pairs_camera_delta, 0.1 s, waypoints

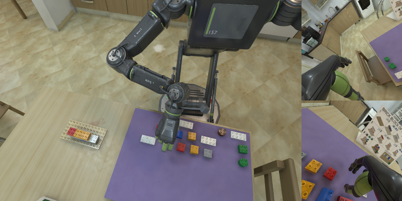R 75 165 690, 0 54 84, -32 80 -51, 39, tips 15 20 125, 23 74 125, 6 74 125, -10 40 66, -21 39 60. L 551 25 491, 0 53 85, 11 -84 53, 96, tips 15 12 123, 21 -106 124, 4 -106 125, -13 -107 122, -28 -104 102. Base. Camera 738, -1 -53 -85

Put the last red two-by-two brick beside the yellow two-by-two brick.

R: position x=+57 y=+9 z=+4 rotation rx=+0.4 ry=+0.2 rz=+0.3 grip=+1 thumb thumb_x=+0 thumb_y=+0 thumb_z=+0 index index_x=+0 index_y=+0 index_z=+1 middle middle_x=+0 middle_y=+1 middle_z=-1 ring ring_x=+0 ring_y=+0 ring_z=+0 little little_x=+0 little_y=+0 little_z=+0 | L: position x=+1 y=+0 z=+0 rotation rx=-0.1 ry=+0.3 rz=-0.1 | base forward=+0 left=+1 turn_left=+0.0
